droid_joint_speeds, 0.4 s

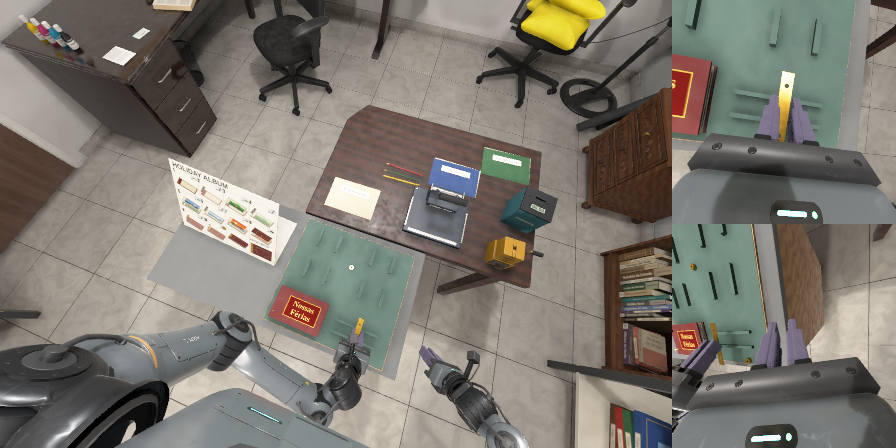R joints -40 43 -11 108 -23 -20 -118, 230 -273 103, 37 36 -86, 5 -93 -37, 14. L joints 11 3 -113 74 70 -64 -134, 199 -57 73, 59 -1 -81, -2 -100 1, 17. Torso joints 631. Base. Camera 212 20 978, 34 13 -93, 35 -94 0

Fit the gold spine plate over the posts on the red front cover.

[0.00, 0.00, 0.00, 0.00, 0.00, 0.00, 0.00, 0.85, 0.11, 0.60, -0.13, 0.59, 0.21, 0.12, -0.09, 1.00, 0.000, 0.000, 0.000, 0.000]
